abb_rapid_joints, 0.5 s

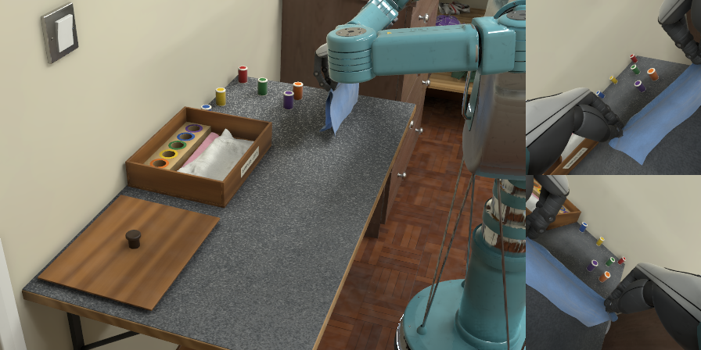R joints 74 46 -74 129 38 -94 80, 468 -165 144, 0 0 -100, 100 -8 0, 0, tips 10 42 125, 18 45 123, 3 50 126. L joints 91 20 -92 113 44 -88 90, 482 14 146, 0 0 -100, -100 8 0, 0, tips 13 -40 125, 21 -48 125, 4 -49 126. Torso joints 276. Base. Camera 88 1522 845, 30 -79 -53, -93 -36 1
T_ROB_R: MoveAbsJ [73.6,45.9,-73.7,129.0,38.4,-93.7,79.8], vmax, fine, tool0;
T_ROB_R: g_MoveTo 0.0;
T_ROB_R: Set_thumb [9.5,42.0,125.0];
T_ROB_R: Set_index [18.0,45.0,123.4];
T_ROB_R: Set_middle [3.5,50.3,125.9];
T_ROB_L: MoveAbsJ [91.0,20.1,-92.2,112.7,44.3,-87.5,89.8], vmax, fine, tool0;
T_ROB_L: g_MoveTo 0.0;
T_ROB_L: Set_thumb [12.8,-40.2,125.0];
T_ROB_L: Set_index [20.8,-48.4,124.7];
T_ROB_L: Set_middle [3.6,-48.8,125.6];
Set_torso [275.8];
Set_base [0.0,0.0,0.0];

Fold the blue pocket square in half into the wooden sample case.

T_ROB_R: MoveAbsJ [78.7,40.1,-70.8,125.3,44.0,-96.9,76.4], vmax, fine, tool0;
T_ROB_R: g_MoveTo 0.2;
T_ROB_R: Set_thumb [16.9,64.0,117.2];
T_ROB_R: Set_index [19.9,35.8,119.5];
T_ROB_R: Set_middle [4.5,44.2,122.0];
T_ROB_L: MoveAbsJ [94.8,24.3,-88.6,114.9,49.5,-90.5,88.2], vmax, fine, tool0;
T_ROB_L: g_MoveTo 0.2;
T_ROB_L: Set_thumb [16.8,-61.3,115.8];
T_ROB_L: Set_index [19.5,-35.6,118.7];
T_ROB_L: Set_middle [4.8,-42.4,121.5];
Set_base [0.1,0.1,0.0];
